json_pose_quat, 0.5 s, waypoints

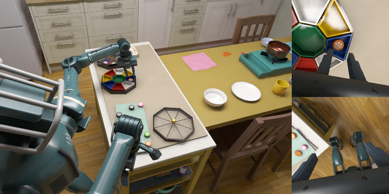R 352 21 254, 0 0 -100, 0 -100 0, 110. L 192 709 84, 18 4 -98, 96 23 19, 33. Base. Camera 438 -337 937, -10 71 -70, 98 18 5
{"right": {"position": [0.352, 0.021, 0.254], "rotation": [0.000, -1.000, 0.000, 0.000], "gripper": 0.110}, "left": {"position": [0.192, 0.709, 0.084], "rotation": [0.058, 0.617, 0.782, 0.073], "gripper": 0.033}, "base": [0.000, 0.000, 0.000]}

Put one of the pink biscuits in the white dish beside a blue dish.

{"left": {"position": [0.285, 0.542, 0.073], "rotation": [0.005, 0.586, 0.810, 0.008], "gripper": 0.041}}
